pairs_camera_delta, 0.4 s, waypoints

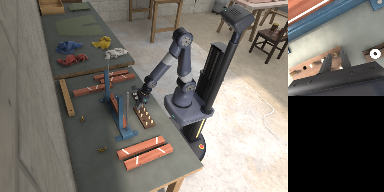R -46 73 1396, -40 75 53, -28 -65 70, 28. Base. Camera 1789, 7 -74 -67

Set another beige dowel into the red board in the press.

position x=-1 y=+2 z=+1 rotation rx=+0.1 ry=-0.1 rz=+0.0 grip=-28 | base forward=+0 left=+0 turn_left=+0.0
